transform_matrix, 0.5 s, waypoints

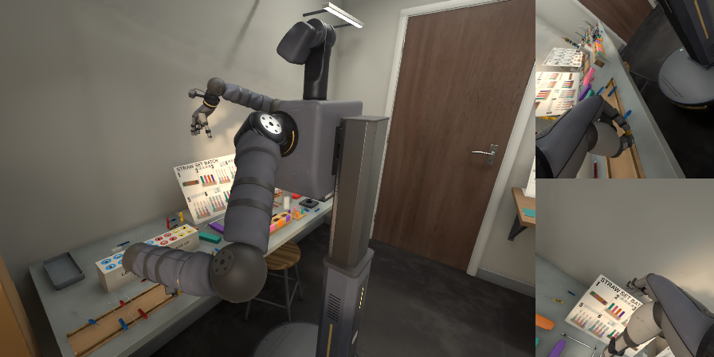R 586 38 438, 0 0 -100, 100 0 0, 96, tips 15 -12 123, 21 106 124, 4 106 125, -13 107 122, -28 104 102. L 242 401 41, 24 1 -97, -5 100 0, 0, tips 15 -37 125, 16 -58 126, 7 -44 71, -9 -40 64, -21 -39 58. Base. Camera -343 685 603, 61 -73 -32, -76 -65 1
right matrix: 0.000 1.000 -0.001 0.586 1.000 0.000 -0.001 0.038 -0.001 -0.001 -1.000 0.438; gripper: 0.096; thumb: 0.015 -0.012 0.123; index: 0.021 0.106 0.124; middle: 0.004 0.106 0.125; ring: -0.013 0.107 0.122; little: -0.028 0.104 0.102
left matrix: -0.970 -0.054 0.237 0.242 -0.053 0.999 0.012 0.401 -0.238 -0.001 -0.971 0.041; gripper: 0.000; thumb: 0.015 -0.037 0.125; index: 0.016 -0.058 0.126; middle: 0.007 -0.044 0.071; ring: -0.009 -0.040 0.064; little: -0.021 -0.039 0.058
base: 0.000 0.000 0.000

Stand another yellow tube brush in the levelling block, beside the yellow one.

right matrix: 0.000 1.000 0.000 0.586 1.000 0.000 0.000 0.038 0.000 0.000 -1.000 0.438
left matrix: -0.970 -0.054 0.237 0.242 -0.053 0.999 0.012 0.401 -0.237 0.000 -0.971 0.057; thumb: 0.015 -0.041 0.124; index: 0.017 -0.055 0.125; ring: -0.010 -0.040 0.064
